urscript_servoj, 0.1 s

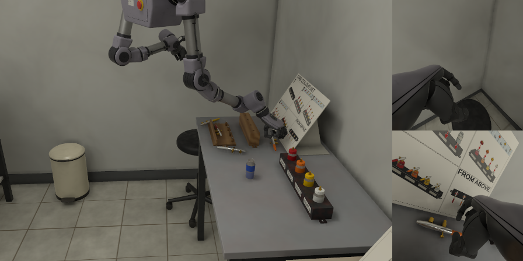R joints -4 6 66 -36 -45 78, 405 -406 36, 3 -2 -100, 58 -81 3, 14, tips 15 26 108, 23 67 109, 5 43 74, -11 40 66, -27 38 59. L joints -23 1 124 -14 -58 63, 388 300 253, 36 -30 -88, -64 -77 0, 28, tips 15 -17 125, 23 -76 126, 5 -43 74, -11 -40 66, -27 -38 59. Torso joints 718. Base. Camera -854 -1513 826, 53 74 -42, 81 -58 1
servoj([-0.0615, 0.1131, 1.1540, -0.6364, -0.7837, 1.3697]) # right
rq_move(218) # right
set_thumb([0.015, 0.026, 0.108]) # right
set_index([0.023, 0.067, 0.109]) # right
set_middle([0.005, 0.043, 0.074]) # right
set_ring([-0.011, 0.040, 0.066]) # right
set_little([-0.027, 0.038, 0.059]) # right
servoj([-0.3991, 0.0229, 2.1645, -0.2499, -1.0199, 1.1036]) # left
rq_move(181) # left
set_thumb([0.015, -0.017, 0.125]) # left
set_index([0.023, -0.076, 0.126]) # left
set_middle([0.005, -0.043, 0.074]) # left
set_ring([-0.011, -0.040, 0.066]) # left
set_little([-0.027, -0.038, 0.059]) # left
set_torso([0.718])
set_base([0.000, 0.000, 0.0000])

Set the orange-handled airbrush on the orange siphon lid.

servoj([-0.0586, 0.1127, 1.1431, -0.6414, -0.7773, 1.3761]) # right
rq_move(219) # right
set_middle([0.005, 0.043, 0.075]) # right
set_ring([-0.012, 0.041, 0.066]) # right
set_little([-0.027, 0.038, 0.060]) # right
set_middle([0.005, -0.043, 0.073]) # left
set_ring([-0.011, -0.041, 0.066]) # left
set_base([0.000, 0.000, -0.0002])
